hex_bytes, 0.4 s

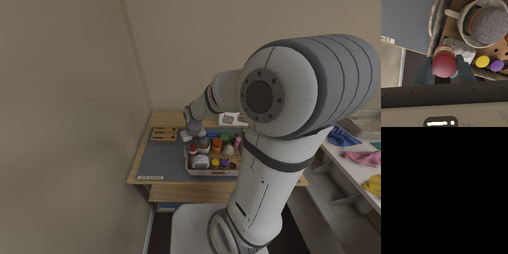R 12 538 397, 0 100 1, 92 0 38, 41. Base. Camera 748, 0 70 71, 100 0 0

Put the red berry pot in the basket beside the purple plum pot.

511BC78337FB7F65EEB78800800800
